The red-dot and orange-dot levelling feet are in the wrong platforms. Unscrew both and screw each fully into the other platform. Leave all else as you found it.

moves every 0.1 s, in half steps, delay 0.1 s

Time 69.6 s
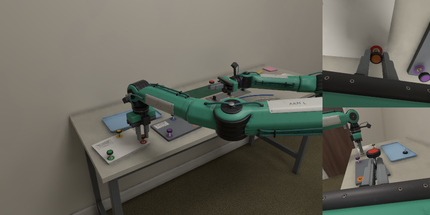C528 R554612516407500464464500593005e695609507 L475642453500600500582500557023e546585391

L504498498500504500510
L504498498500514500500
L504496498500552500500
L504496498500590500500
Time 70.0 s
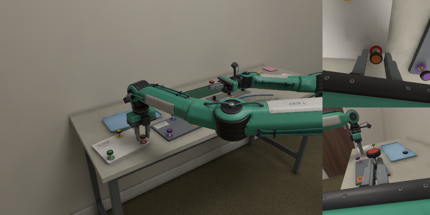C528 R554612516407500464464500593005e695609507 L475642453500600500587500549033e546585391

L504496498500608500500
L504496498500612500500e503492512
L504496498502612500500
L504494498502610500500
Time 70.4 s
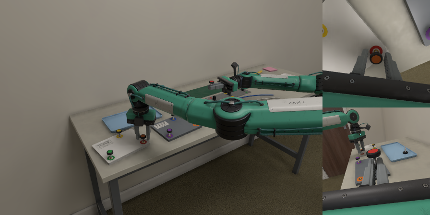C528 R554612516407500464464500593005e695609507 L475642453500600500596500471033e546584392

L504496498500610500500
L504498498500612502500
L504498498500612502500
L504498496500612500500e503492512
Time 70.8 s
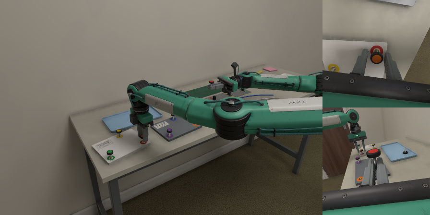C528 R554612516407500464464500593005e695609507 L475642453500600500533500406033e546584391

L504496498500612500500
L502494498502612500500
L504496498502610500500
L504496498500610500500
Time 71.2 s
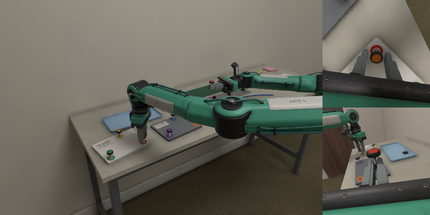C528 R554612516407500464464500593005e695609507 L475642453500600500462500408033e545583391

L504496498500610502500
L504496498500612502500
L504498498500612500500e504494515
L504498498500612500500
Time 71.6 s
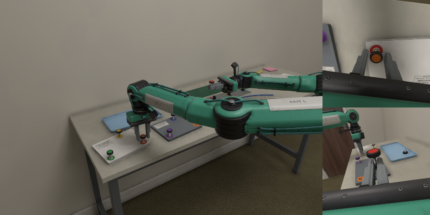C528 R554612516407500464464500593005e695609507 L475642453500600500403500476033e545583391

L504496498502612502500
L504496498502612502500
L502496498500612500500
L504496498500610500500e502494520
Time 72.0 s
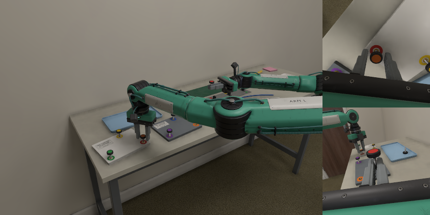C528 R554612516407500464464500593005e695609507 L475642453500600500412500547033e545583390

L506496499500612502500
L504496498502612502500
L504498498502610500500
L502498498500610500500
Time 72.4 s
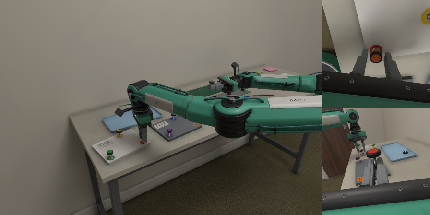C528 R554612516407500464464500593005e695609507 L475642453500600500486500599033e545582391

L504496498500612502500
L504496498502604502495e499494508
L504496498500562500500
L502496498500508500495
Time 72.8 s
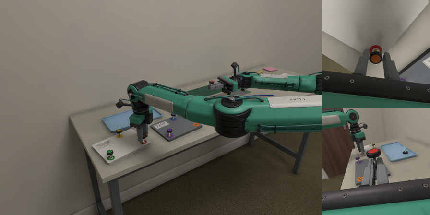C528 R554612516407500464464500593005e695609507 L475642453500600500550500587028e545581391

L504496500500452500500
L504496498500410500495
L504496498500392500500
L504496498500388500495
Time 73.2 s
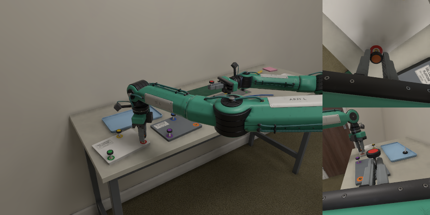C528 R554612516407500464464500593005e695609507 L475642453500600500499500600023e545582391

L504496498500388500500
L504496498500388500500e500498516
L504496498500388500504
L504496498500390500500
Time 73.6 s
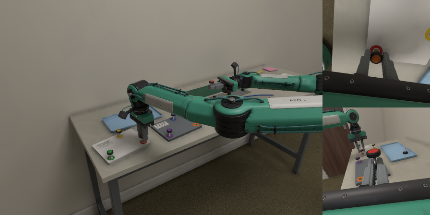C528 R554612516407500464464500593005e695609507 L475642453500600500432500573023e545582391

L504496498500390498500
L504496498500388498500
L504496498500388498500e504498515
L504496496500388498500
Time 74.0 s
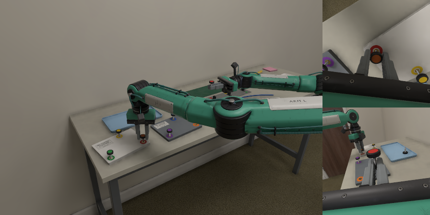C528 R554612516407500464464500593005e695609507 L475642453500600500400500500023e545583391

L504496496498388498500
L504496498500388498500
L506496501500388498500
L506496499500388498500
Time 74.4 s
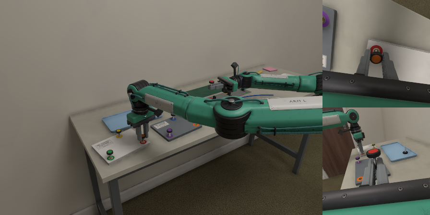C528 R554612516407500464464500593005e695609507 L474642453500600500433500426023e545583391

L506496499500388500500e503500510
L504496498500388500500
L504496498500390500500
L504496498500388500500
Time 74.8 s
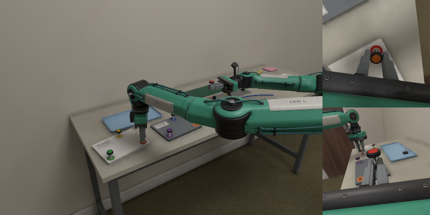C528 R554612516407500464464500593005e695609507 L475642453500600500521500402023e546584391

L504496498500388500500e503498512
L504496498500388500500
L504496498500388500500
L504496498500388500500
